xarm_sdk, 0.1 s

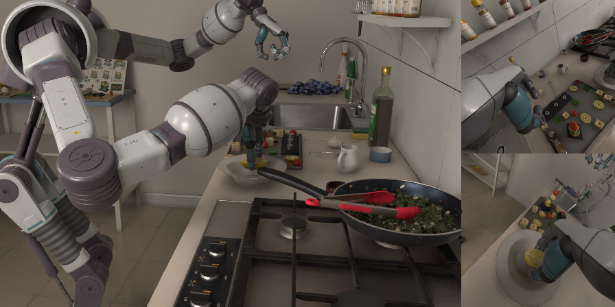R 595 -306 67, 2 -1 -100, 27 96 -1, 47, tips 21 22 153, 30 89 155, 6 89 155. L 740 103 295, -9 -14 -99, -82 57 -1, 7, tips 24 -38 133, 26 -78 135, 9 -54 93. Base. Camera 355 -1470 480, 14 94 -32, 99 -15 0
right.set_servo_cartesian([594.7, -305.6, 67.1, -179.6, 1.4, 164.2])
right.set_gripper_position(333)
right.move_thumb(21.4, 21.6, 153.5)
right.move_index(30.0, 88.6, 155.2)
right.move_middle(5.9, 88.6, 154.8)
left.set_servo_cartesian([740.1, 103.0, 294.7, -179.7, -9.9, -124.8])
left.set_gripper_position(52)
left.move_thumb(24.5, -38.2, 133.3)
left.move_index(26.2, -77.7, 135.3)
left.move_middle(8.5, -54.1, 93.0)
base.move(0.0, 0.0, 0.0)

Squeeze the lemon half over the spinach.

right.set_servo_cartesian([611.0, -331.4, 103.6, -179.1, 4.5, 162.9])
right.set_gripper_position(226)
right.move_thumb(22.1, 31.0, 152.5)
right.move_index(29.8, 82.4, 154.3)
right.move_middle(6.0, 85.3, 154.0)
left.set_servo_cartesian([740.2, 103.1, 294.4, -179.7, -9.9, -124.8])
left.set_gripper_position(53)
left.move_thumb(24.4, -38.2, 133.3)
left.move_index(26.6, -78.1, 134.9)
left.move_middle(8.5, -54.1, 93.2)
base.move(-0.2, 0.0, 0.0)
